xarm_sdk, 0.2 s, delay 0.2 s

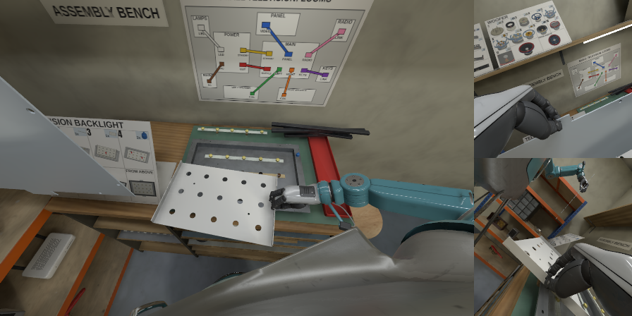R 288 -221 77, 21 42 -88, 41 78 47, 0, tips 15 42 123, 21 53 125, 1 52 125. L 432 337 568, -1 -42 -91, -93 34 -15, 0, tips 15 -42 124, 21 -52 125, 4 -53 124. Base. Head -20 52. Camera 113 -26 620, 58 -21 -79, -34 -94 0
right.set_servo_cartesian([288.4, -221.4, 76.6, 152.1, -0.3, 152.6])
right.set_gripper_position(0)
right.move_thumb(15.0, 41.9, 123.1)
right.move_index(21.2, 53.0, 125.2)
right.move_middle(1.0, 52.2, 125.2)
left.set_servo_cartesian([432.2, 336.8, 568.1, -170.8, -23.5, -113.5])
left.set_gripper_position(0)
left.move_thumb(14.9, -41.5, 123.6)
left.move_index(20.7, -52.0, 124.8)
left.move_middle(4.5, -53.2, 124.4)
base.move(0.0, 0.0, 0.0)
head.move(-19.9, 51.9)

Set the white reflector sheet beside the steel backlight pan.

right.set_servo_cartesian([289.1, -220.1, 70.2, 162.7, -0.3, 152.9])
right.move_thumb(20.1, 67.1, 111.0)
right.move_index(19.3, 31.0, 113.5)
right.move_middle(4.6, 39.8, 117.8)
left.set_servo_cartesian([432.4, 337.0, 568.8, -170.8, -23.5, -113.6])
left.move_thumb(17.6, -68.2, 110.7)
left.move_index(19.2, -30.9, 113.7)
left.move_middle(4.8, -44.9, 120.1)
base.move(-0.1, 0.1, 0.0)
head.move(-19.8, 51.9)
